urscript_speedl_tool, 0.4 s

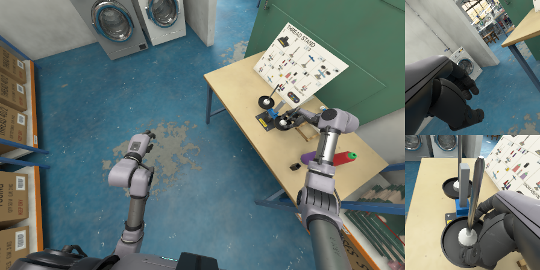R 436 626 344, -45 89 -4, 6 8 99, 24, tips 15 20 124, 23 74 126, 5 43 74, -11 40 66, -27 38 59. L -247 619 233, 1 90 43, -10 43 -90, 25, tips 15 -27 124, 22 -67 125, 5 -67 125, -11 -40 66, -27 -38 59. Base. Head 9 67. Camera 739, 0 92 40, 100 0 0

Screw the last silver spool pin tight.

speedl(in_tool([-0.001, 0.005, 0.004, 0.41, -0.07, -0.81]), a=5) # right
rq_move(211) # right
set_thumb([0.000, 0.009, 0.000]) # right
set_index([0.000, -0.015, 0.000]) # right
set_middle([0.000, 0.000, 0.000]) # right
set_ring([0.000, 0.000, 0.000]) # right
set_little([0.000, 0.000, 0.000]) # right
speedl(in_tool([0.000, 0.000, 0.000, 0.00, 0.00, 0.00]), a=5) # left
rq_move(190) # left
set_thumb([0.000, 0.000, 0.000]) # left
set_index([0.000, 0.000, 0.000]) # left
set_middle([0.000, 0.000, 0.000]) # left
set_ring([0.000, 0.000, 0.000]) # left
set_little([0.000, 0.000, 0.000]) # left
set_base([0.000, 0.000, 0.000])
set_head([0.00, 0.00])
